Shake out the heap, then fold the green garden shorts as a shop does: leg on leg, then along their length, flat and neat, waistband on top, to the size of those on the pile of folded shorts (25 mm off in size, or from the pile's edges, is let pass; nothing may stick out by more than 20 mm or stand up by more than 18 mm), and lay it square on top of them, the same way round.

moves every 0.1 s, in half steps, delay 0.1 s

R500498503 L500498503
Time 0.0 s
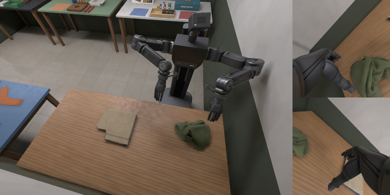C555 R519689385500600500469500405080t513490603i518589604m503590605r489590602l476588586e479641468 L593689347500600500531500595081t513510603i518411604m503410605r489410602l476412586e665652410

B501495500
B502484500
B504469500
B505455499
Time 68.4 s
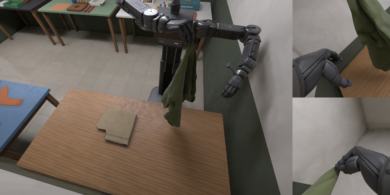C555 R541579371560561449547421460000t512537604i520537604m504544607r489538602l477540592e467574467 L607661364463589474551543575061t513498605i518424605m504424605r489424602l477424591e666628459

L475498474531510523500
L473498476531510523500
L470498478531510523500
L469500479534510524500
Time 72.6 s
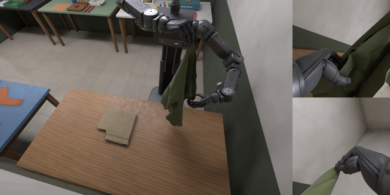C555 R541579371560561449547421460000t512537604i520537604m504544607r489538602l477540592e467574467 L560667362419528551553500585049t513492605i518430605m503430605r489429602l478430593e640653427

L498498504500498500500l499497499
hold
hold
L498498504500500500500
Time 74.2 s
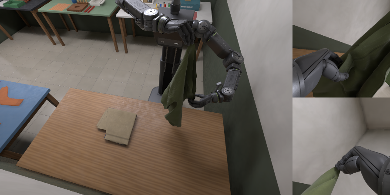C555 R541579371560561449547421460000t512537604i520537604m504544607r489538602l477540592e467574467 L560667362418528551553500585019t513478605i518446605m503446605r490446602l477438592e640653428

Lt499495500i500505500m500505500r500505500l500505500
Lt500495500i500505500m500505500r500505500l500505500
Lt500494500i500505500m500506500r500505500l500505500
Lt500494500i500506500m500506500r500505500l500505500
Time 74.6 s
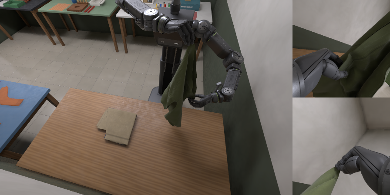C555 R541579371560561449547421460000t512537604i520537604m504544607r489538602l477540592e467574467 L560667362418528551553500585007t513472605i518452606m503452606r489452602l477444592e640653428

Lt500494500i500506500m500506500r500505500l500505500
Lt500494500i500506499m500506500r500505500l500505500
Lt500492499i500507498m500506499r500506500l500505500
Li500504498m500503498l500506500
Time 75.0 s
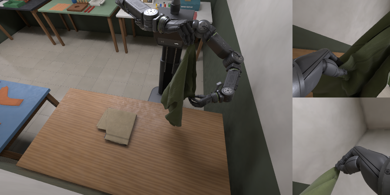C555 R541579371560561449547421460000t512537604i520537604m504544607r489538602l477540592e467574467 L560667362418528551553500585000t512469606i518457606m503458607r489459603l476451592e640653428

Lt501485495i499509497m500505497l501509500
Lt502477491i498512495m501507496
Lt503472488i497515494m501508496
Lm501508496
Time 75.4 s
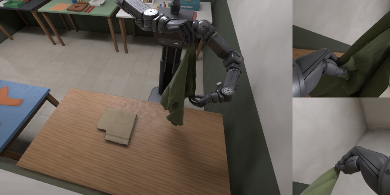C555 R541579371560561449547421460000t512537604i520537604m504544607r489538602l477540592e467574467 L560667362418528551553500585000t513468606i520458606m503459606r489462602l477460592e640653428

hold
hold
hold
hold
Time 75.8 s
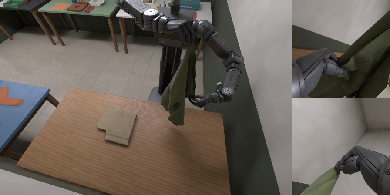C555 R541579371560561449547421460000t512537604i520537604m504544607r489538602l477540592e467574467 L560667362418528551553500585000t513468606i520458606m502460606r489462602l477460592e640653428

hold
hold
hold
hold
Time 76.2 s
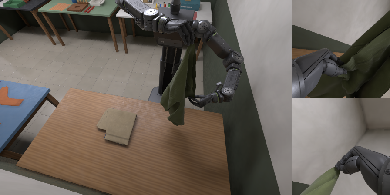C555 R541579371560561449547421460000t512537604i520537604m504544607r489538602l477540592e467574467 L560667362418528551553500585000t513468606i520458606m502460606r489462602l477460592e640653428

hold
hold
hold
hold
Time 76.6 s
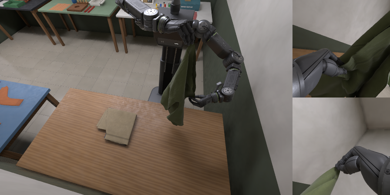C555 R541579371560561449547421460000t512537604i520537604m504544607r489538602l477540592e467574467 L560667362418528551553500585000t513468606i520458606m502460606r489462602l477460592e640653428

hold
hold
hold
hold
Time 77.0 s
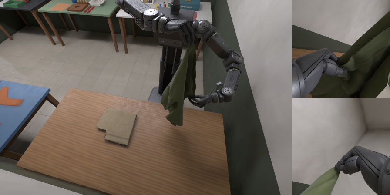C555 R541579371560561449547421460000t512537604i520537604m504544607r489538602l477540592e467574467 L560667362418528551553500585000t513468606i520458606m502460606r489462602l477460592e640653428

hold
hold
hold
hold
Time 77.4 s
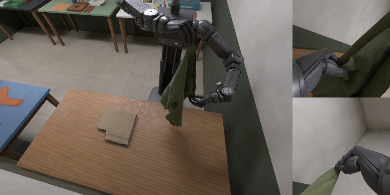C555 R541579371560561449547421460000t512537604i520537604m504544607r489538602l477540592e467574467 L560667362418528551553500585000t513468606i520458606m502460606r489462602l477460592e640653428

hold
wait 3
R492498507 L503494503499500498500
R487498509502502499500 L505490503495498497500
R476502513503504497500 L514482504491494492500
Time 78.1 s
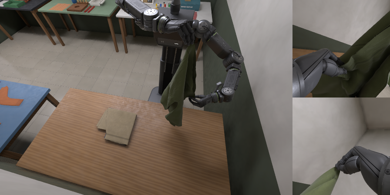C555 R541579371560561449547421460000t512537604i520537604m504544607r489538602l477540592e467574467 L560667362418528551553500585000t513468606i520458606m502460606r489462602l477460592e640653428

R468504515506508498500 L520474504485492489500
R458506518507510496500 L528466505481488485500
R451508519509512498500 L531462505479488482500
R446510520510512496500 L531458505477486480500
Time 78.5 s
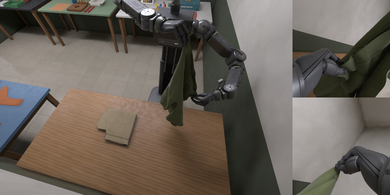C555 R536580373559562448543422455000t512537604i520537604m504544607r489538602l477540592e462574471 L564664362418538544548504587000t513468606i520458606m502460606r489462602l477460592e646648431

R448512519510514496500 L530456503476486479500
R448512519510514496500 L530454503476486479500
R449514518510514496500 L528454505474488480500
R451514519510512496500 L529454506476488481500
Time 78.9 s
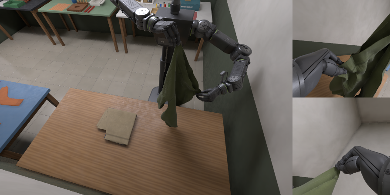C555 R527582375556564447538424448000t512537604i520537604m504544607r489538602l477540592e456573476 L569657361421553531542511590000t513467606i520458606m502460606r489462602l477460592e651641435

R452516518509512495500 L528452508476488481500
R453516520509512495500 L527452506477486480500
R452518518510514496500 L524450506476486479500
R455520518510514496500 L522450507476486479500
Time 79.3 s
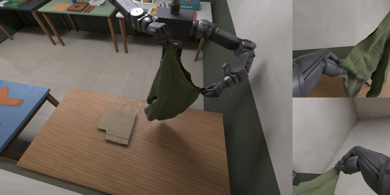C555 R519585378554565447531426441000t512537604i520537604m504544607r489538602l477540592e451573480 L575650361426565516537519591000t513467606i520458606m502460606r489462602l477460592e656636439

R456520517510514496500 L521448508474486480500
R461522516510514496500 L519448507476486481500
R461522516510514496500 L518446508476486481500
R462526514510514496500 L515444508477486480500
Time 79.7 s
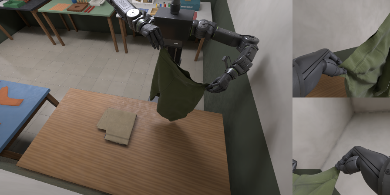C555 R512589380551567447524429434000t512537604i520537604m504544607r489538602l477540592e448574484 L579642362434575500532528591000t513467606i520458606m502460606r489462602l477460592e658631442

R463528516509512498500 L514442509476486479500
R465530515509512498500 L511440509476486479500
R467530513510512496500 L509442511476486479500
R471530512510514496500 L505440512476488481500
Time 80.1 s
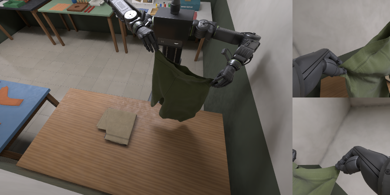C555 R506594382548569446518432429000t512538604i520537604m504544607r489538602l477540592e444576487 L581633362444581484528537589000t513467606i520458606m502460606r489462602l477460592e659629444

R474530512510514496500 L503440513476488481500
R476532513510514496500 L501440513476486481500
R478532511510514496500 L499440514476486479500
R479534510510514496500 L496438514476486479500
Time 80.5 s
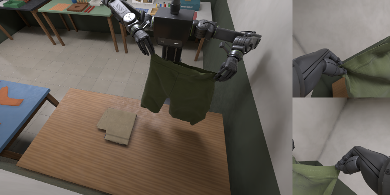C555 R502600383546571447510436423000t512538604i520537604m504544607r489538602l477540592e440579488 L583623363455584469526546585000t513467606i520458606m502460606r489462602l477460592e659627443

R481534509510512496500 L496438514477486480500
R484532509509512498500 L493442514477488483500
R487528509507510496500 L495448512478488484500
R491520508506508498500 L495460510484492488500e487490485
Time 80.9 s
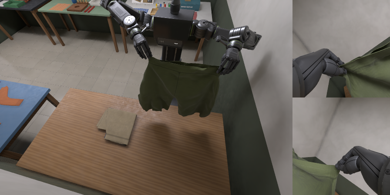C555 R498606384543573448503441420000t512538604i520537604m504544607r489538602l477540592e437582488 L583613364468583454526554580000t513467606i520458606m502460606r489462602l477460592e657626440

R495514507 L497472508489494491500
R497506505 L497484505
R498502504500502500500
hold
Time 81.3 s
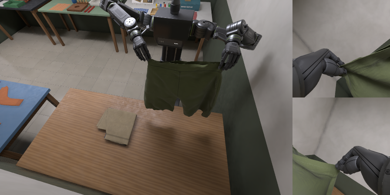C555 R498608384543574448501442418000t512538604i520537604m504544607r489538602l477540592e437583488 L582609364474582448526557578000t513467606i520458606m502460606r489462602l477460592e656625438

hold
L500496506
hold
hold
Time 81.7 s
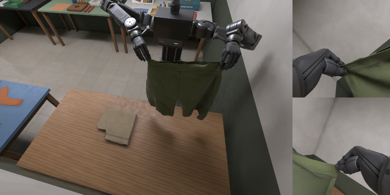C555 R498609384542574448500442418000t512538604i520537604m504544607r489538602l477540592e437583488 L582609364474582448526557578000t513467606i520458606m502460606r489462602l477460592e656625438

hold
R500500506 L500496506
hold
hold
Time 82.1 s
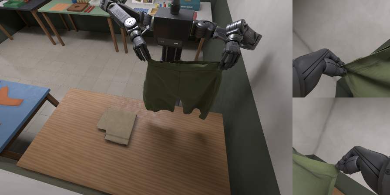C555 R498609384542574448500442418000t512538604i520537604m504544607r489538602l477540592e436584488 L582609365474582448526557578000t513467606i520458606m502460606r489462602l477460592e656625439

hold
hold
hold
hold
